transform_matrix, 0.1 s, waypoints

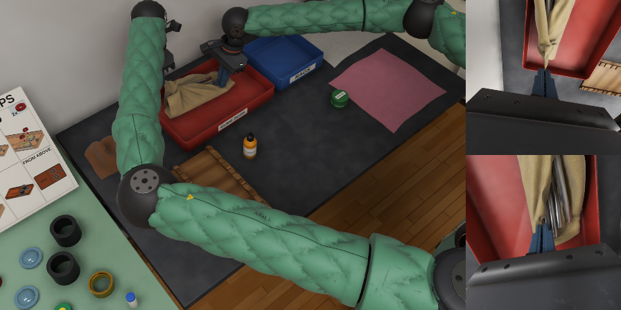R 949 56 32, 3 26 -97, 100 0 3, 2. L 973 252 143, 0 0 -100, -100 0 0, 1. Base. Camera 106 683 1091, 46 -37 -81, -62 -78 0
right matrix: -0.010 0.999 0.031 0.949 0.966 0.001 0.260 0.056 0.259 0.033 -0.965 0.032; gripper: 0.002
left matrix: 0.005 -1.000 -0.001 0.973 -1.000 -0.005 -0.001 0.252 0.001 0.001 -1.000 0.143; gripper: 0.001
base: 0.000 0.000 0.000

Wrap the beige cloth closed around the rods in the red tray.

right matrix: -0.007 1.000 0.027 0.949 0.965 0.000 0.261 0.056 0.261 0.028 -0.965 0.032; gripper: 0.000
left matrix: -0.003 -1.000 -0.001 0.973 -1.000 0.003 -0.001 0.252 0.001 0.001 -1.000 0.144; gripper: 0.003
base: 0.000 0.001 0.000
